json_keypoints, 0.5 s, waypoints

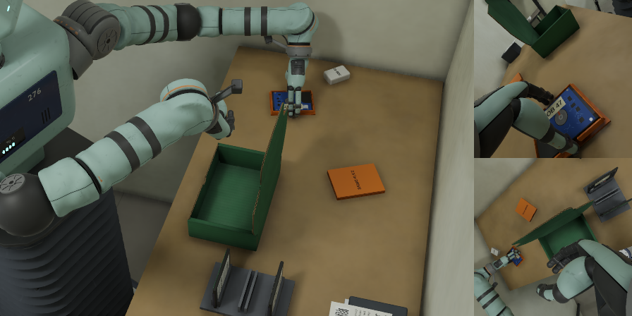R 411 231 327, -44 86 -25, 34 -9 -94, 30, tips 12 18 104, 17 61 105, 3 60 105. L 344 601 14, -2 -3 -100, -61 79 -1, 77, tips 13 3 105, 18 -88 105, 3 -86 105. Base. Camera 958 -495 1211, -38 54 -75, 81 58 0
{"right": {"points": [464.1, 127.8, 357.1, 402.5, 233.5, 350.6, 419.3, 228.8, 304.2], "thumb": [12.2, 18.4, 104.0], "index": [17.4, 60.8, 105.3], "middle": [3.3, 60.3, 105.0]}, "left": {"points": [346.7, 604.1, 134.3, 314.1, 639.6, 14.1, 373.6, 562.6, 14.6], "thumb": [12.9, 3.2, 105.3], "index": [18.0, -87.6, 104.8], "middle": [3.1, -85.9, 105.2]}, "base": [0.0, 0.0, 0.000]}

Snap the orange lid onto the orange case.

{"right": {"points": [463.8, 127.8, 357.0, 402.1, 233.5, 350.6, 418.9, 228.8, 304.0], "thumb": [12.5, 18.6, 104.0], "index": [17.4, 60.9, 105.3], "middle": [3.3, 60.4, 104.9]}, "left": {"points": [347.0, 602.8, 132.3, 313.1, 641.0, 12.6, 374.5, 561.2, 12.1], "thumb": [12.5, 31.6, 88.8], "index": [17.9, -109.9, 89.7], "middle": [3.1, -110.6, 90.6]}}
